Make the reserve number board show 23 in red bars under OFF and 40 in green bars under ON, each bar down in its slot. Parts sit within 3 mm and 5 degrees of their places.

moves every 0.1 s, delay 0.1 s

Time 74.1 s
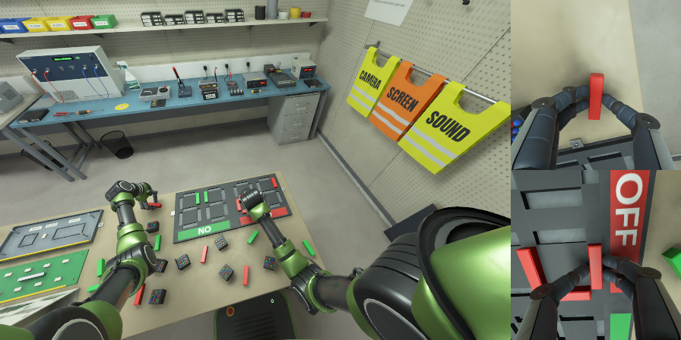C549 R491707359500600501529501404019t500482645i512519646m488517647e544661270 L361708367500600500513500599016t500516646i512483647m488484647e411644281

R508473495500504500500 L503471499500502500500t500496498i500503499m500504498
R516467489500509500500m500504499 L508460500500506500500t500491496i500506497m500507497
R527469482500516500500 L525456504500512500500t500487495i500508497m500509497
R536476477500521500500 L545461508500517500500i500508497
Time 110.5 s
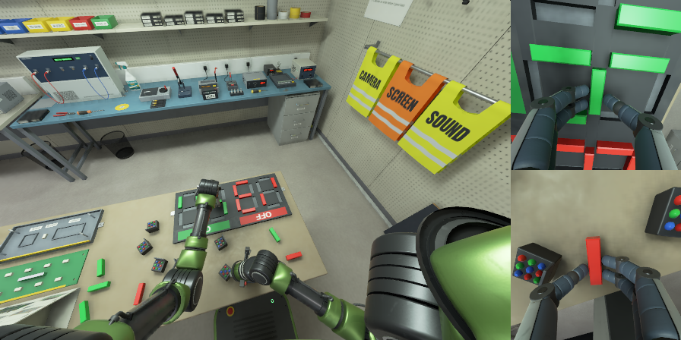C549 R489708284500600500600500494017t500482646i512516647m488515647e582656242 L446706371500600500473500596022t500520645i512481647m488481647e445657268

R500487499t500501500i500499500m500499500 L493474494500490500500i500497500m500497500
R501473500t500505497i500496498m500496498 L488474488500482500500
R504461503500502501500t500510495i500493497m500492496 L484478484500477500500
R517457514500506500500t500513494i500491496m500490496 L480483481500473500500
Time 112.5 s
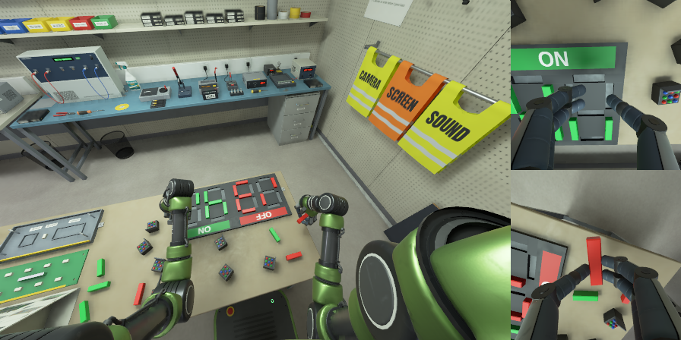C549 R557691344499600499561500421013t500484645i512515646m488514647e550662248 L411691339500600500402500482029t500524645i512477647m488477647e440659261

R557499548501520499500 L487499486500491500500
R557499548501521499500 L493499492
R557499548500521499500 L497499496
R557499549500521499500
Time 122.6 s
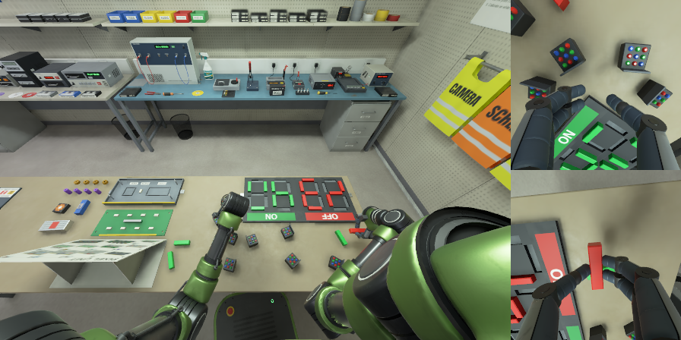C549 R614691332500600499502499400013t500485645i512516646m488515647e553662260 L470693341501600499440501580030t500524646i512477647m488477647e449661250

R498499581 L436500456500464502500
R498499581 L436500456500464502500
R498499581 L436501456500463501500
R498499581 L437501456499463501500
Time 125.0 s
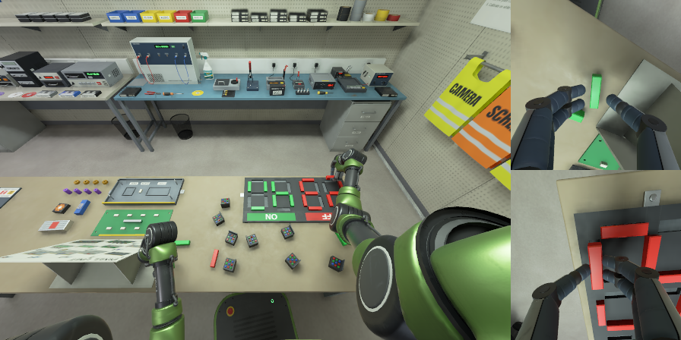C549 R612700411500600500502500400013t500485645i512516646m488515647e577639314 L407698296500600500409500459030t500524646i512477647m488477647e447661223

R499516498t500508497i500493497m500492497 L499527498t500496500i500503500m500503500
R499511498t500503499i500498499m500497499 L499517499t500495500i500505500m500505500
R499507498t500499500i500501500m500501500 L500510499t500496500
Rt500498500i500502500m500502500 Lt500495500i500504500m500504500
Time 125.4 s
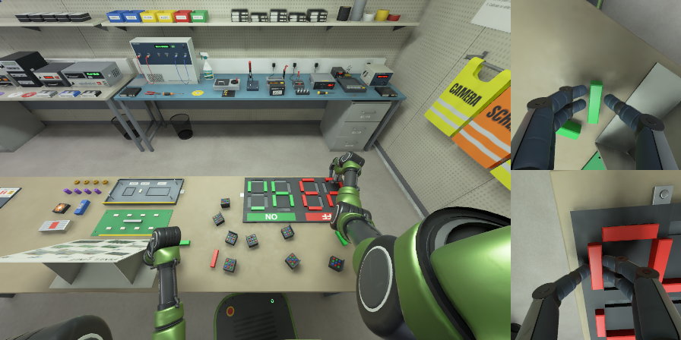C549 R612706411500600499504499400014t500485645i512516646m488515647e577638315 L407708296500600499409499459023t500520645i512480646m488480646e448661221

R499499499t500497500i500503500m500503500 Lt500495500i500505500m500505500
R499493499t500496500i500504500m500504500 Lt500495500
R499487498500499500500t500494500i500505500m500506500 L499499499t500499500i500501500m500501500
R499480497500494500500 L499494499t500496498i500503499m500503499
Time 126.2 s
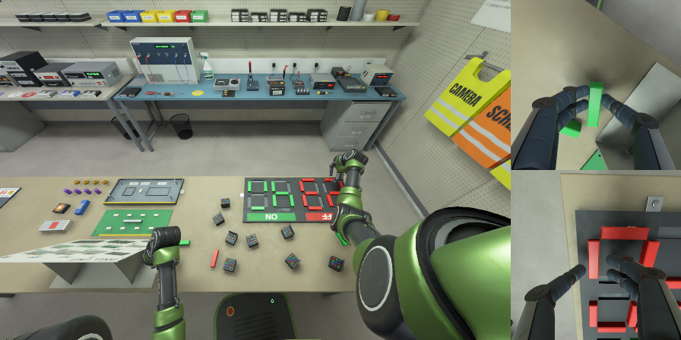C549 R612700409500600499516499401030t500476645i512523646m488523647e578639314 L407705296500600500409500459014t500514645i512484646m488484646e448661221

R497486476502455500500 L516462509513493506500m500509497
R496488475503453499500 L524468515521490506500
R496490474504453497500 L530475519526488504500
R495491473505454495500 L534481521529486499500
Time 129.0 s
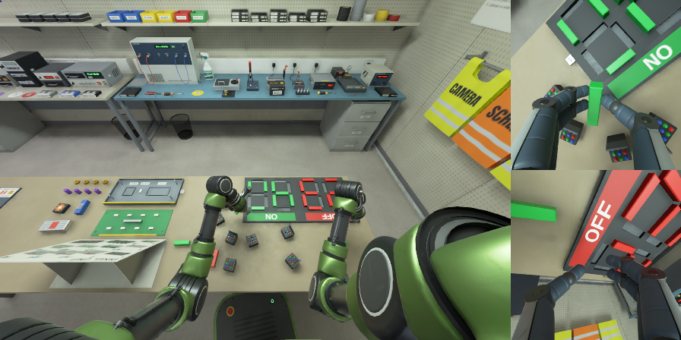C549 R605689349518592536440482578030t500476645i512523646m488523647e555662266 L484688356508594534573517434013t500514645i512484646m488484646e450657267

R497506474477460500500 L535505527481474499500
R497506474480459502500 L536506526484471500500
R496507474482458503500 L535508526486470501500
R496507474485456503500 L535510526489468501500
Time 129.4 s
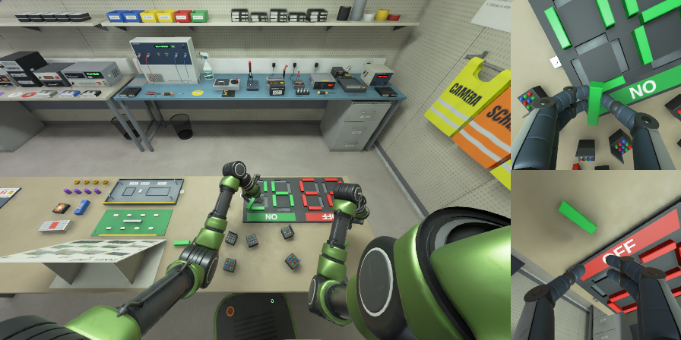C549 R604691340508599514410501545030t500476645i512523646m488523647e553662263 L497690365503599511590502457013t500514645i512484646m488484646e456648284

R496506473489455503500 L534511526493468501500
R497506474494458502500 L530515523497473501500
R496506475497463502500 L525518519499480500500
R497508480499475501500 L516518512501488500500
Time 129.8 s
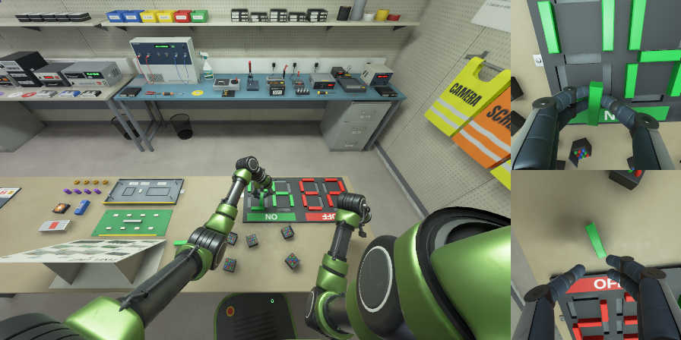C549 R602694331500600501400501494030t500476645i512523646m488523647e549662254 L508694374500600499600500491013t500514645i512484646m488484646e463640293

R497508486500486500500 L508515507
R498506492
R499503496500498500500
hold
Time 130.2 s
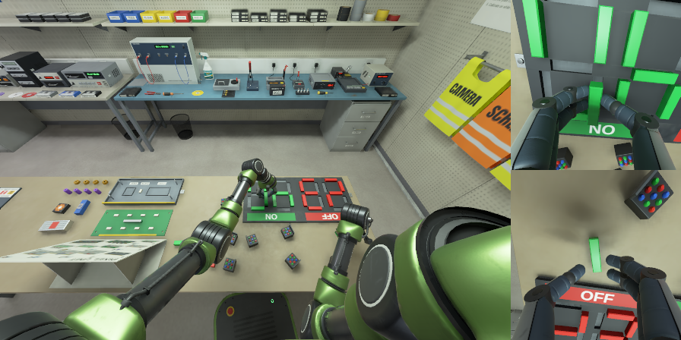C549 R602697326500600500404500472030t500476645i512523646m488523647e545661247 L513700378500600499600500502013t500514645i512484646m488484646e465637296

hold
hold
R499514499 L501506499497501500500
R499527500500500499500m500499500 L501512500495501500500
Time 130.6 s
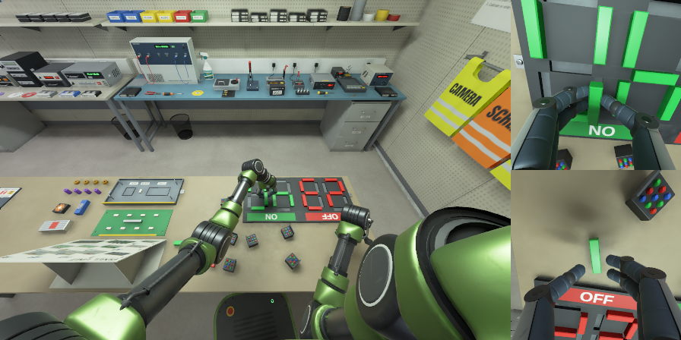C549 R602697326499600500404499471030t500476645i512523646m488523647e545661247 L513700378500600500600500502013t500514645i512484646m488484646e465637296

R499532500t500503499i500498499m500497499 L501516500495501500500
R499526500t500503500i500497500m500496500 L500515499t500493497i500507497m500507497
R499516499t500504500i500496500m500495500 L499511498t500498499i500502499m500503499
R499509498t500503501m500496500 L499506499t500501500i500499500m500499500
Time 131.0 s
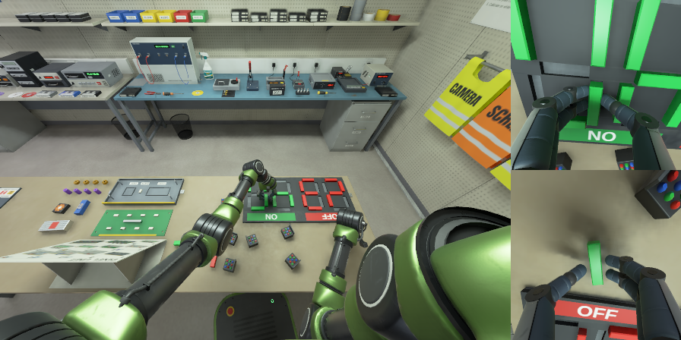C549 R602706326500600500404500471027t500478645i512522646m488521646e544661245 L513705378500600495600501501013t500514645i512484646m488484646e467633300

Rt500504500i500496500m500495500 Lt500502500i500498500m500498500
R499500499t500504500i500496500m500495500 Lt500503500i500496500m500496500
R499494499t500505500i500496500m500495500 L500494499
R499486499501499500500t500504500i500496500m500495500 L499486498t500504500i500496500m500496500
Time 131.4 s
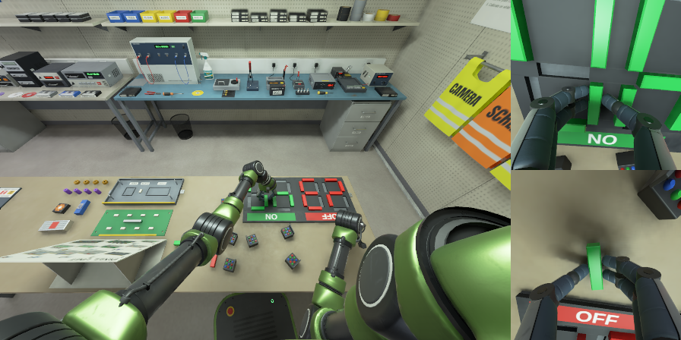C549 R602709326500600500404500471018t500482645i512517646m488516647e544661245 L513707378500600495600500501018t500517645i512482646m488482646e467632301

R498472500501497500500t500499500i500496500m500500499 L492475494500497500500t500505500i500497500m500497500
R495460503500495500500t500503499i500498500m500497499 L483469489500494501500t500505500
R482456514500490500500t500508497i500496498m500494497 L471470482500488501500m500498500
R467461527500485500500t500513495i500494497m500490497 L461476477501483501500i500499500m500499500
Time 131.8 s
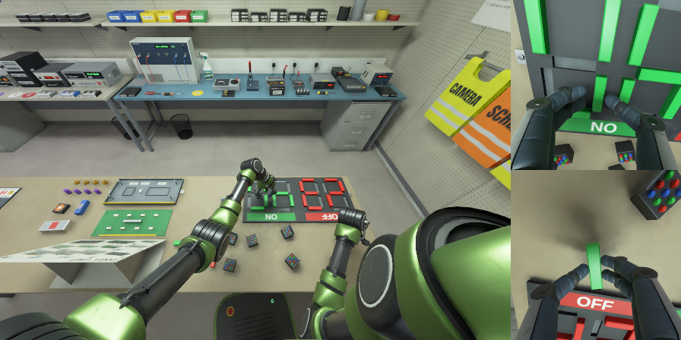C549 R601699327500600500405500467016t500482646i512515647m488515647e544661245 L510699376499600495600501505028t500523645i512478646m488478646e465636297

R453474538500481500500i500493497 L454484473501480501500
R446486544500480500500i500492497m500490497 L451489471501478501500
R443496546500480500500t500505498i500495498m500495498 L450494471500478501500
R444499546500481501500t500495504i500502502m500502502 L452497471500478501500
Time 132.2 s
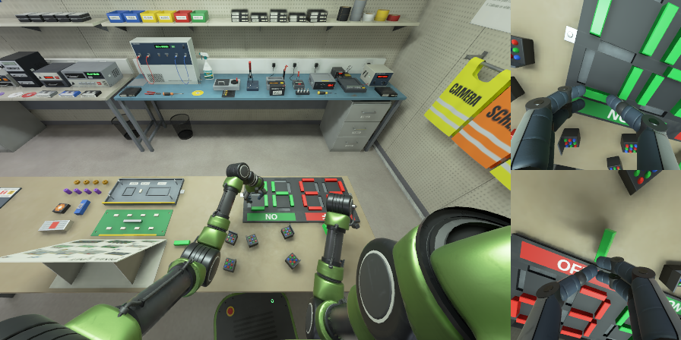C549 R586691340501600500415501448000t500494641i512508644m488506644e549662250 L496693367500600496596501528029t500524645i512477646m488477646e457648284

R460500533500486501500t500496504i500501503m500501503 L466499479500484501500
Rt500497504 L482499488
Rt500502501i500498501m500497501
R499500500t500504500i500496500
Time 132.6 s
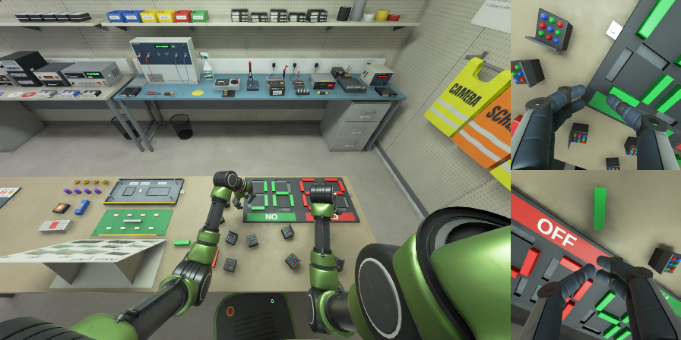C549 R573691350501600500423500436001t500491645i512510646m488507647e552662257 L485693361500600496590502544029t500524645i512477646m488477646e452655272

Rt500504500i500495500
Rt500501499i500499499m500498499
R500499498500502500500m500499499 L497499498500499500500
R501499497500510500500t500486502i500514502m500513502 L492499495500495500500
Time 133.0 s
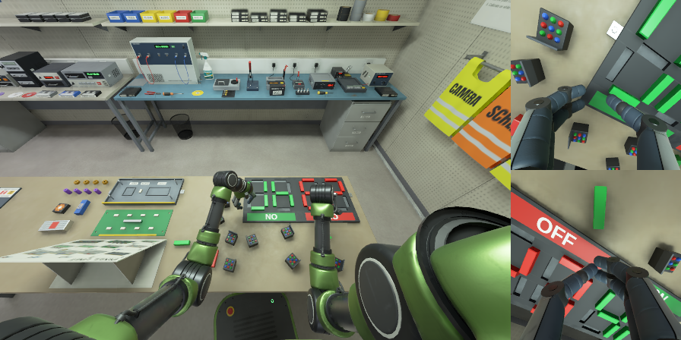C549 R573691350500600500423500436000t500494645i512506646m488505647e551662257 L485693361499600496590502544029t500524645i512477646m488477646e451655272

R502499495501520499500t500470503i500529503m500533503 L483499489501489500500
R503499494502532499500t500459501i500542501m500538501 L469500481501483500500
R503499493504539499500t500466499 L455500473501477501500
R503497493507544499500i500521498m500522497 L444500467501475501500
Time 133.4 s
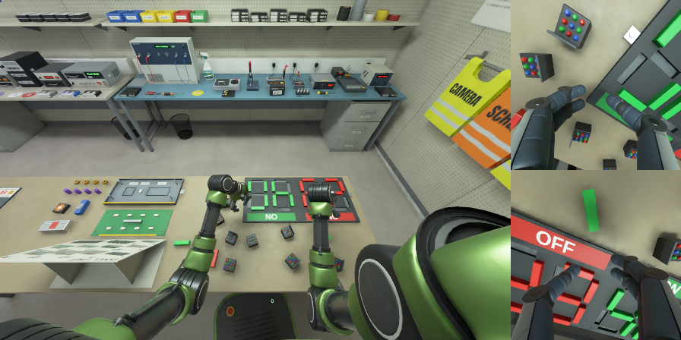C549 R574691349501600501410501457057t500462648i512537649m488534649e551662258 L478693357500600497583502556029t500524645i512477646m488477646e449657267

R503496492510545498500 L438499464501473501500
R503495493513544499500t500497499 L436499462501473501500
R503494492515543500500 L436499462501473501500
R503494492519542502500 L436500462501474501500
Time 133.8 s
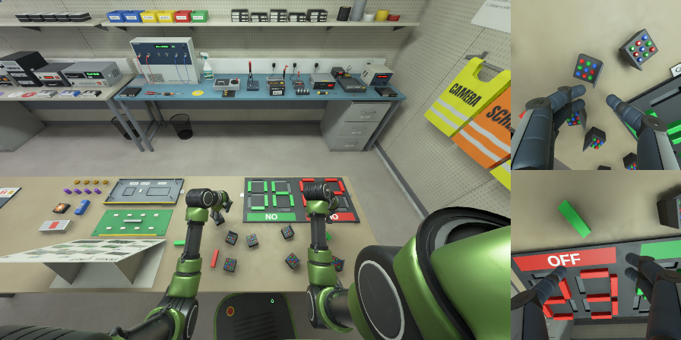C549 R575690347505599512400504508085t500448646i512550647m488550647e552662259 L458693345500600498561501579029t500524645i512477646m488477646e444661251

R503494492522540503500 L436500462501474501500
R503494491526537505500 L436500462500473501500
R503493491528535508500 L437500462500473501500
R504494491528534511500 L439501463500473501500
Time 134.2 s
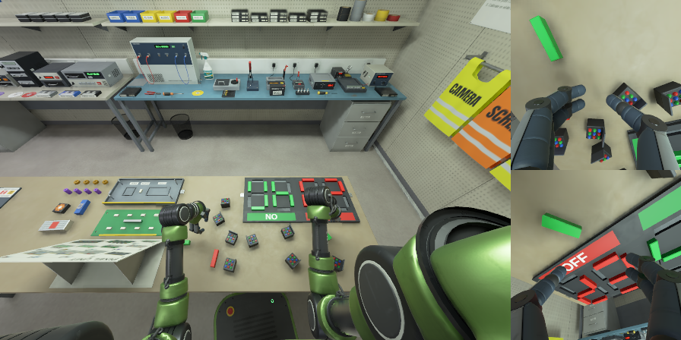C549 R576688345511593535415491552086t500448645i512551647m488551646e552662254 L436693332501600499533501594029t500524645i512477646m488477646e444662236

R504495492527534514500 L443503466501474501500
R504497492525535517500 L452506472501476501500
R503498492523536520500 L463509478500480501500
R504499493520536522500 L476510486500487501500
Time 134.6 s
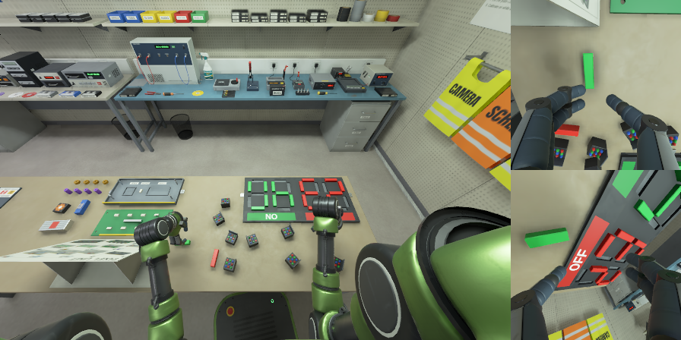C549 R577686343514582555441463571086t500448645i512551647m488551646e550661244 L419694322501600500507500600029t500524645i512477646m488477646e447662227

R504499493518536524500 L487510492
R504500494515536525500 L494507497
R503500493513536526500
R503500493511536527500
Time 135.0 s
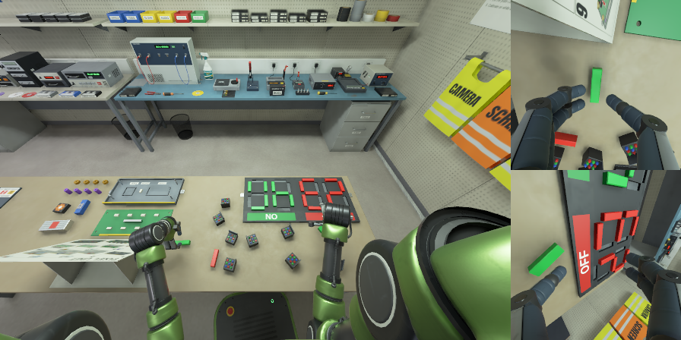C549 R579686341520573565494434575086t500448645i512551647m488551646e547660238 L413697318500600500495500600029t500524645i512477646m488477646e449661225

R504500494510536527500 L500499499500499500500
R504500494508536528500
R504501494506536528500
R504501494504536529500
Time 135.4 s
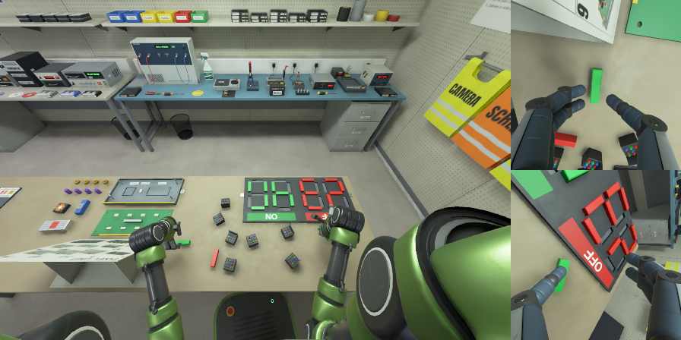C549 R580686340524573565539432562086t500448645i512551647m488551646e544660238 L413697318500600500495500600029t500524645i512477646m488477646e449661225

R504501494502536529500
R504502495500535529500
R504503495497535529500
R505504495494535529500
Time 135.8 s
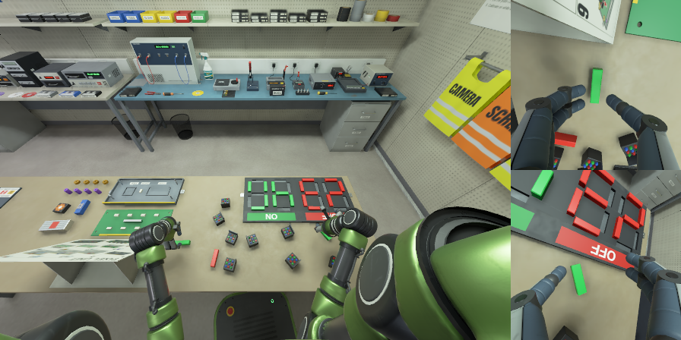C549 R581687337523580555584455529086t500448645i512551647m488551646e541660241 L413697318500600500495500600029t500524645i512477646m488477646e449661225

R505505495490535528500
R505507496486535527500
R505509496483534525500
R504511496480535522500
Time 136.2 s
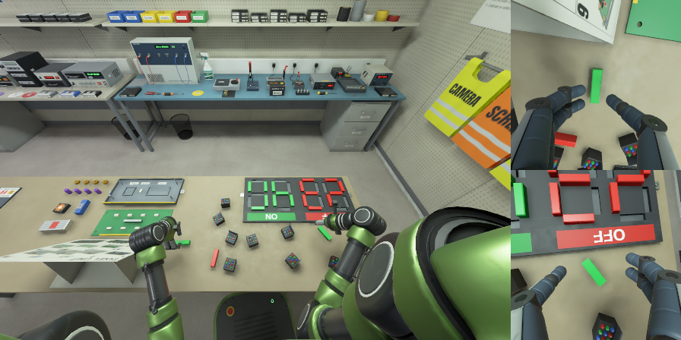C549 R583689336514592536599487494086t500448645i512551647m488551646e543661247 L413697318500600500495500600029t500524645i512477646m488477646e449661225

R504511496479536519500
R504510496481539515500
R503509496484540510500 L500500499
R503507495489539506500
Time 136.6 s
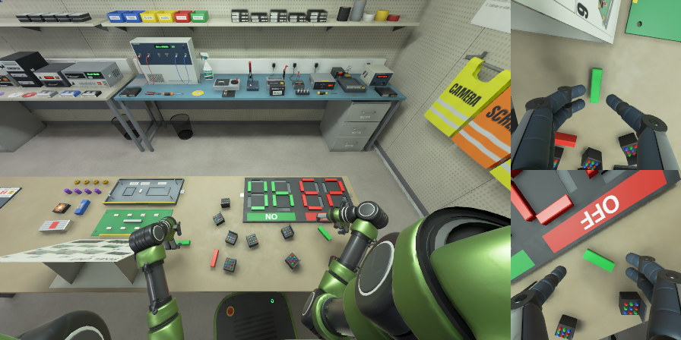C549 R584693334503599512591502459086t500448645i512551647m488551646e548662254 L413697318500600500495500600029t500524645i512477646m488477646e449661224

R502506495493533503500
R502505496497522501500
R501504497499512500500
hold
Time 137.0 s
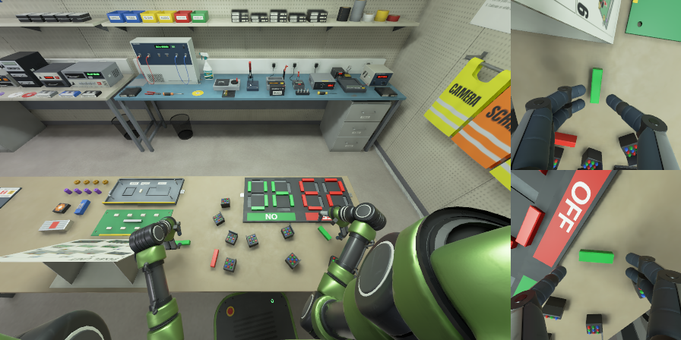C549 R585696333500600500567500426086t500448645i512551647m488551646e547662253 L413697318500600500495500600029t500524645i512477646m488477646e449661224

hold
hold
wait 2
R502517500497500505500
R503533500495500510500
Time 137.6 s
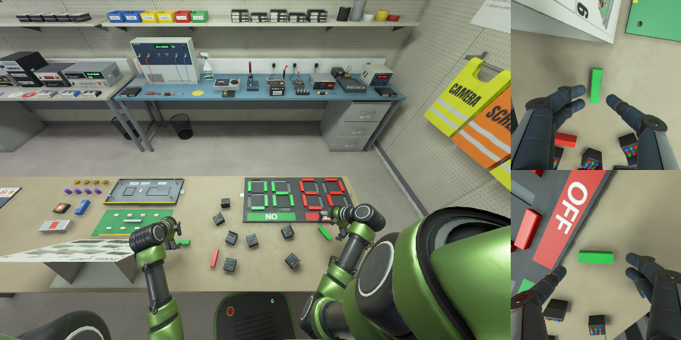C549 R585696333500600500564500423086t500448645i512551647m488551646e547662252 L413697318500600500495500600029t500524645i512477646m488477646e449661224

R503539500495501509500
R502531500
R500519499
R500510499
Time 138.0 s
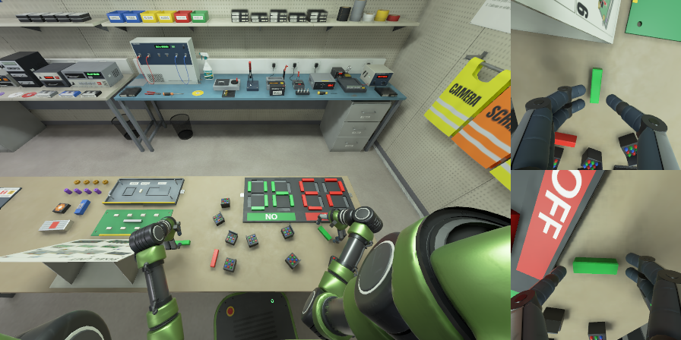C549 R585707333491599495564501423086t500448645i512551647m488551646e548662255 L413697318500600500495500600029t500524645i512477646m488477646e449661224

hold
R500501499
hold
Rt500505500i500496500m500495500
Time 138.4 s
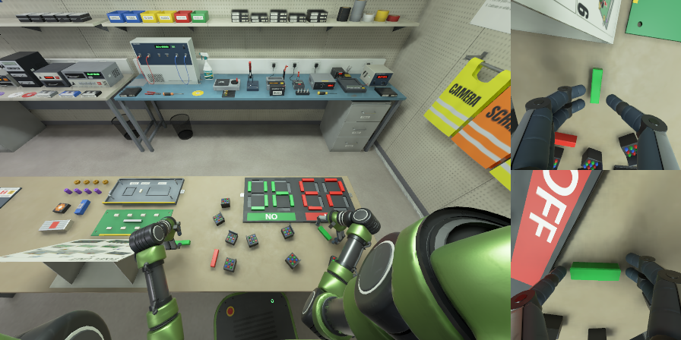C549 R586710333492599495564501423086t500448645i512551647m488551646e549662255 L413697318500600500495500600029t500524645i512477646m488477646e449661224

Rt500511500i500489500m500489500
Rt500504500i500497500m500497500
Rt500508500i500493500m500494500
Rt500513499i500489500m500490500
Ri500489499
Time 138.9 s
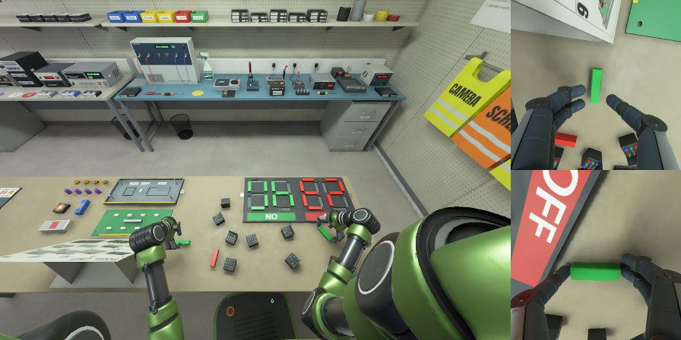C549 R586710333492599495564501423073t500455645i512545647m488545647e548662255 L413697318500600500495500600029t500524645i512477646m488477646e449661224

Rt500512498i500489499m500488499
Rt500510499i500493499
R500498499t500506499i500498500m500489499
R500490499503500499500t500504500i500501500m500491499
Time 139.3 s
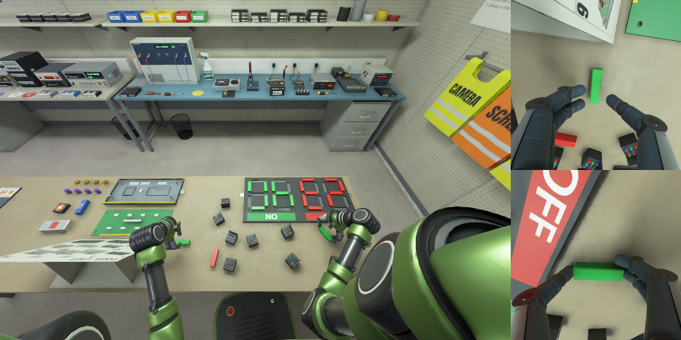C549 R585710333492599495564501423060t500462645i512533646m488543647e549662254 L413697318500600500495500600029t500524645i512477646m488477646e449661224

R499480498505499497500t500502500i500503500m500492499
R499469498509498494500i500504501m500493500
R499463499511497492500t500502500m500494500
R501467501513493491500t500502500i500503501
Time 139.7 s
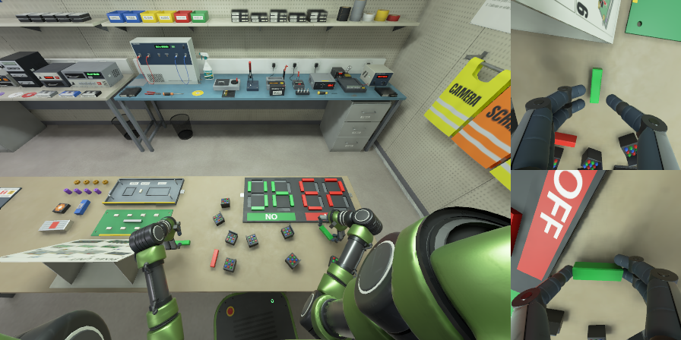C549 R585705333494600499564503424062t500460645i512535646m488543647e547662252 L413697318500600500495500600029t500524645i512477646m488477646e449661224

R502476503513489490500t500501500i500502500
R503486504514485490500m500495500
R504492505514484490500
R504495505514483491500t500503500
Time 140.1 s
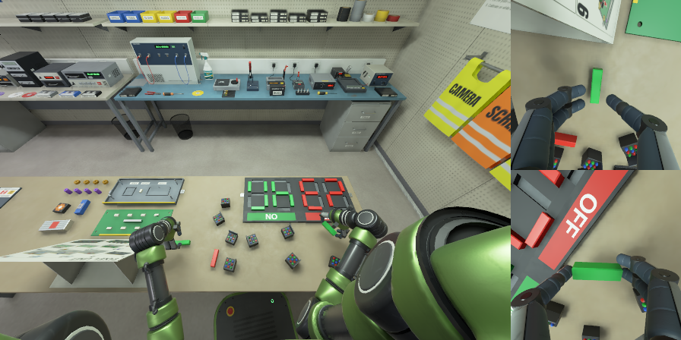C549 R586696334505599515573507432064t500459645i512538647m488542647e544661249 L413697318500600500495500600029t500524645i512477646m488477646e449661225

R504496505514484491500t500504500i500499500m500494500
R504497506514484491500t500505500
R505497506514484491500
R505497506515484490500t500504500
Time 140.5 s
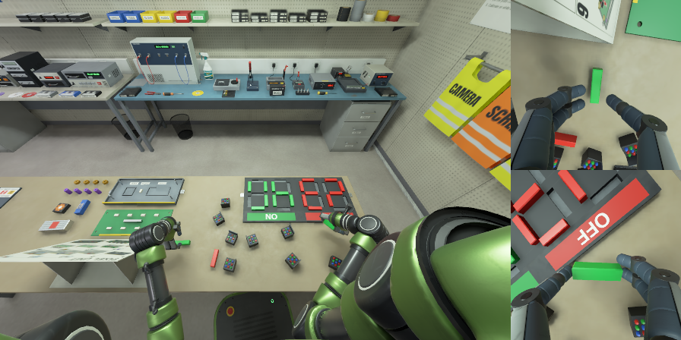C549 R588694337511594533586508449063t500460645i512538647m488542647e541661246 L413697318500600500495500600029t500524645i512477646m488477646e449661224

R505498506515485490500t500503500
R505498506516485490500t500502500m500495500
R505498507516486490500i500501500
R505498507516486490500t500502500
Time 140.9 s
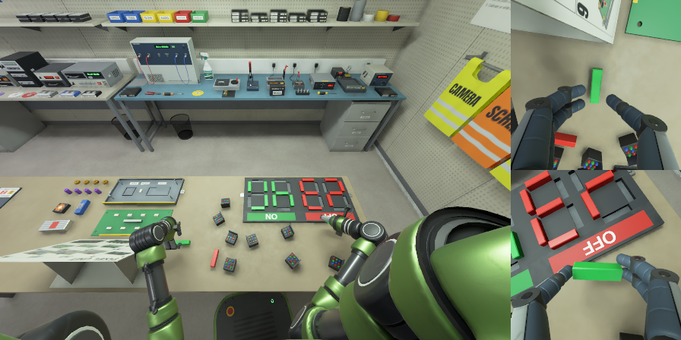C549 R589693339513585551594505467063t500460646i512537647m488542647e538660245 L413697318500600500495500600029t500524645i512477646m488477646e449661224

R505498507516487490500
R506499506517487490500
R506498506517488490500t500503500i500499500m500494499
R506499507518488490500t500504500m500493499
